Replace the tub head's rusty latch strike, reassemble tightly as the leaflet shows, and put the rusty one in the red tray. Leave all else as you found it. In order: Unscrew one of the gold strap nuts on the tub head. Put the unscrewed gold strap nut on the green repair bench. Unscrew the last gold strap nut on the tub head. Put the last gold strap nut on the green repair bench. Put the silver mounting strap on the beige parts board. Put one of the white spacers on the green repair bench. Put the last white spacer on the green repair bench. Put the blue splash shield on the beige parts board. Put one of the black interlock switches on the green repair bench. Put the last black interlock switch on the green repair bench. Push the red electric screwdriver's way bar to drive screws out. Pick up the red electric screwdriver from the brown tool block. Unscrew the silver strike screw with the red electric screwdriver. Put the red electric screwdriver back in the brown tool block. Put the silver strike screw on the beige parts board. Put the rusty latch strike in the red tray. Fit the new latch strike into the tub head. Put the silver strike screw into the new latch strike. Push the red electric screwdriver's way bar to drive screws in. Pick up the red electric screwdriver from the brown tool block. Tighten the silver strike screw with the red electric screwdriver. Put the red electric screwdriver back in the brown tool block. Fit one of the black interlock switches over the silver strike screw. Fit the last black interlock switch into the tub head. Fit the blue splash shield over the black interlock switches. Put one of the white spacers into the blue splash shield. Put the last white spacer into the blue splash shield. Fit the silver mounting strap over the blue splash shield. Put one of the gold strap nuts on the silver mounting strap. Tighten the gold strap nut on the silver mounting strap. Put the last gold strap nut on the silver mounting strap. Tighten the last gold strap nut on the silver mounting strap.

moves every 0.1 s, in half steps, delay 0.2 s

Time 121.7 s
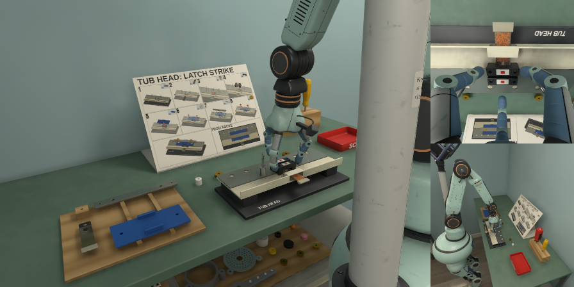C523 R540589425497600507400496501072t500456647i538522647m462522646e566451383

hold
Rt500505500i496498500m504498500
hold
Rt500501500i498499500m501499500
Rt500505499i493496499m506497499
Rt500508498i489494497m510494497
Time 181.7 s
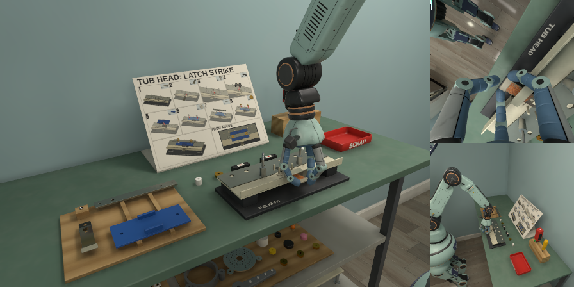C523 R551593404510598483452520586022t500487643i520508646m479508646e570462367

hold
hold
R500504498511500506500
R502508498522500513500m513497495
R503510496528500514500
R503510496528500514500
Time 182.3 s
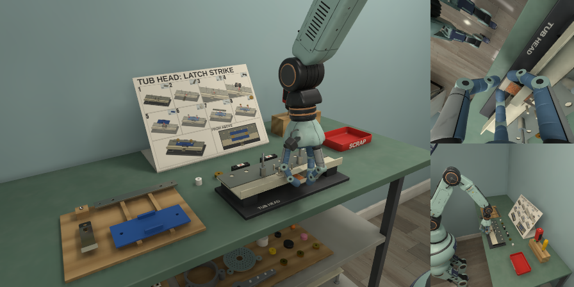C523 R551594404507599488452514586021t500487642i521507646m480507646e571462366

R504510493524500513500
R507510487516500510500
R512510480509500506500
R515510477
R514508474
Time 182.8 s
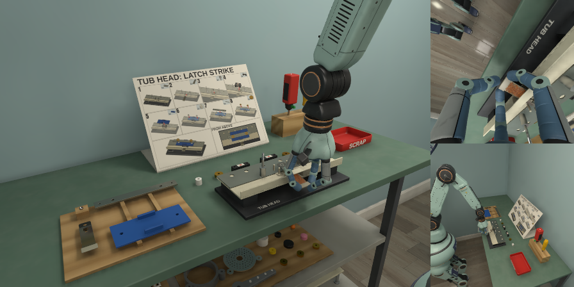C523 R552597402496600508451491587021t500487642i520506646m480507646e574458360

R514506472496500497500
R514498474489500494500
R513490476482500490500
R516490475484500490500
R516494471487500493500
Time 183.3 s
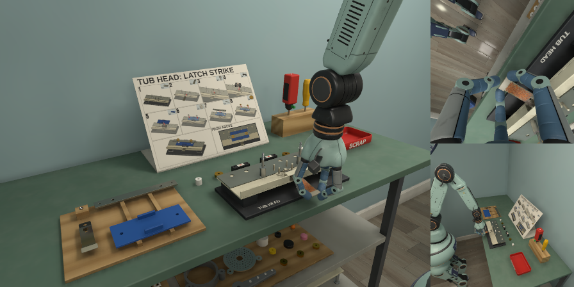C523 R556598395498600504451496587021t500487642i520506646m479507646e575456359

R520496465491500496500
R520498465495500497500
R513500476496500497500
hold
hold
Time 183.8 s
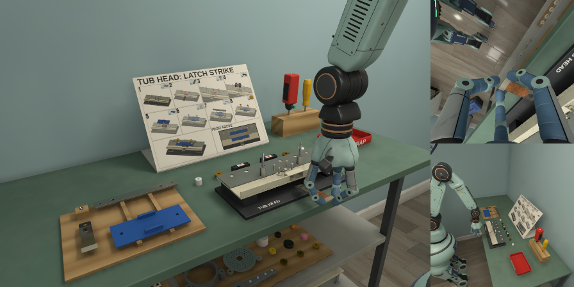C523 R561596387503600495451506587021t500487642i520506646m479507646e576455356

hold
hold
hold
R500478500
R500452500
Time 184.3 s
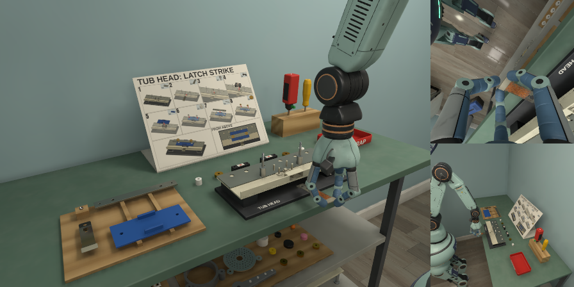C523 R561596386504600494451507587021t500487642i520506646m479507646e576455356

R500428500
R500414500
R503408505
R508414518500502500500
R520440549498516500500
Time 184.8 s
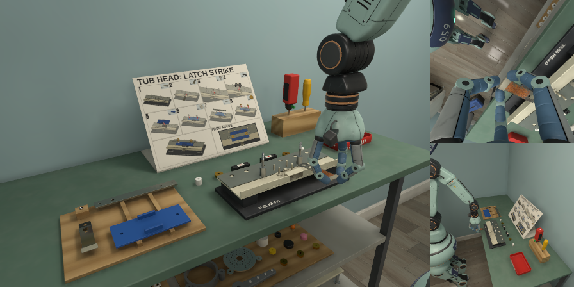C523 R561579387503600494451507587021t500487642i520506646m479507646e583449343

R534472583496532499500
R542492601496536497500
R542500603496536497500
R542502603498536498500
R544502603498534500500
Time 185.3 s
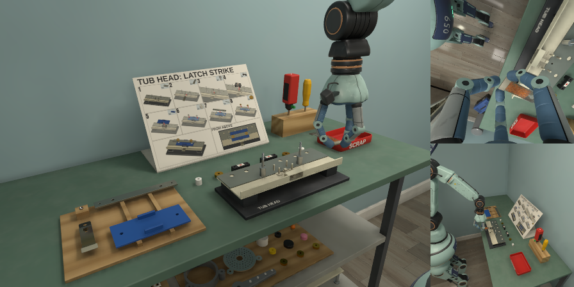C523 R570568407502600491475509596021t500487642i520506646m479507646e586450348

R544502601498534500500
R544504601500534498500
R544504601500534498500
R542502601498534500500
R542502601498534500500
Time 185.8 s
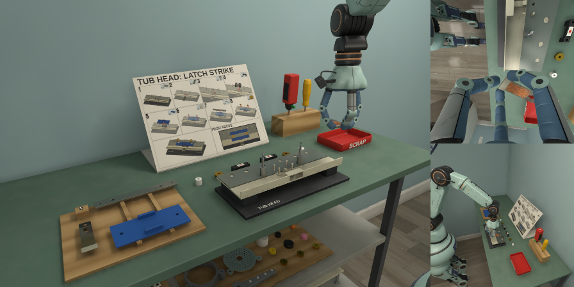C523 R581569432499599488504512599021t500487642i520506646m479507646e587457365

R544502601500536500500
R544502601500536500500
R543502599500534500500
R542506601500534502500
R543512599500536502500
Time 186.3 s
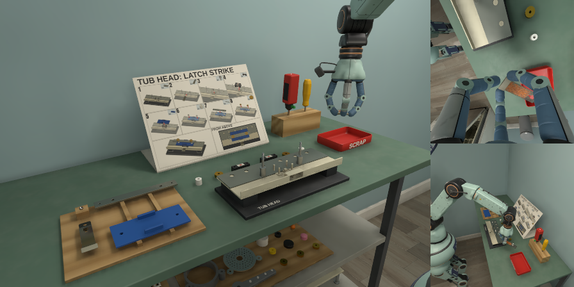C523 R592569460495599487536514592021t500487642i520506646m479507646e593472385

R538530590500534500500
R533550576500530500500
R522566554500518500500
R513576533502506500500
R507568518
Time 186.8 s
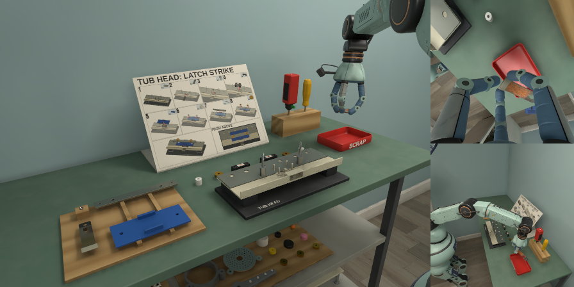C523 R603577483490599487562516577021t500487642i520506646m479507646e600499404

R503554507502500500500
R500528502
hold
hold
hold
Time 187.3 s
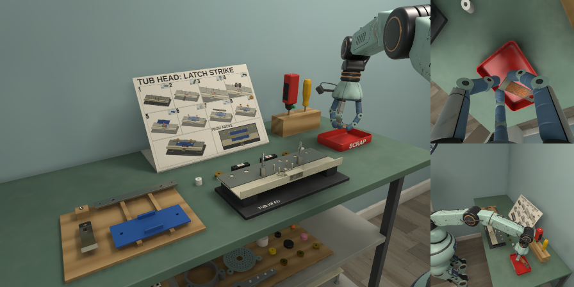C523 R604591486490599487563516576021t500487642i520506646m479507646e602512409

R503516495
R506532489
R506540491
R503540495
R501536496
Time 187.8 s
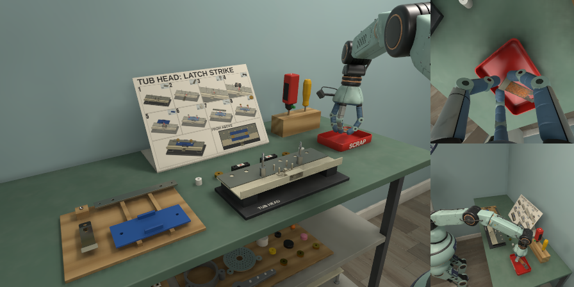C523 R605595485490599488563516576021t500487642i520506646m479507646e602511408

R500524500i487497495m512497495
R500512500t500497502i491499497m509499497
Rt500490503i498503499m502503499
Rt500487504i503506501m497505501
Rt500489503i504506501m497506501
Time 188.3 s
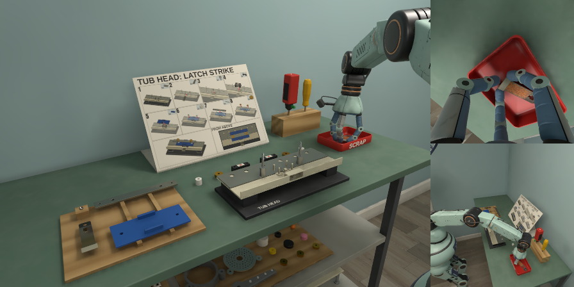C523 R605602484490599488563516576022t500486643i520506646m479506646e603513409

Ri503506501m498506501
Ri501504500
Rt500499500i500502500m500502500
hold
Rm500499500
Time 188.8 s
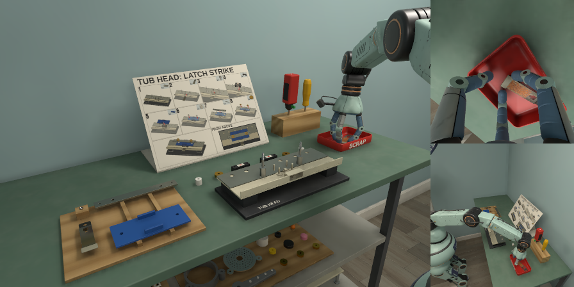C523 R605602484490599488563516576038t500473647i524514646m476514647e603513409

Ri500499500
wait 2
R500476500
R500448500
R495422495
R488410489500498500500t500499500i500501500m499501500
R470410477500494500500
R450420463498492500500
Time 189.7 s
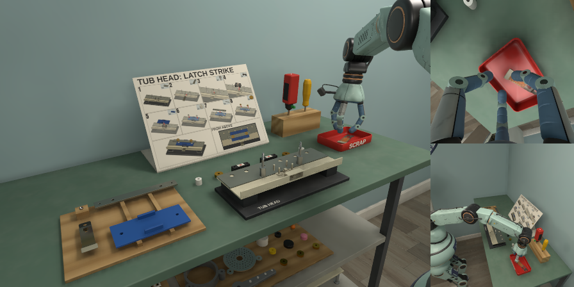C523 R604587483490599488562516577038t500473647i524513646m476514647e602504406

R428444446498486500500
R408468432498478500500
R399486424498476502500
R397496423498478502500
R399500424498480500500
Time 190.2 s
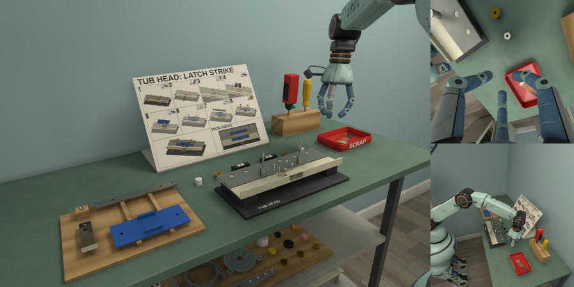C523 R583574468492599486550516585040t500472647i524514646m475514647e590483394

R399500424498480500500
R396500423498480502500
R397500425498480502500
R397500423498480502500
R396500423500478502500
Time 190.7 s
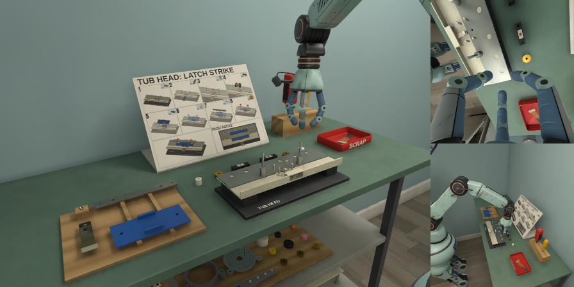C523 R558574449495599484534517593040t500472647i524514646m475514647e580473384

R397500423500478502500
R397500423498480502500
R397500423498480502500
R397500423498480502500
R397500423498480502500
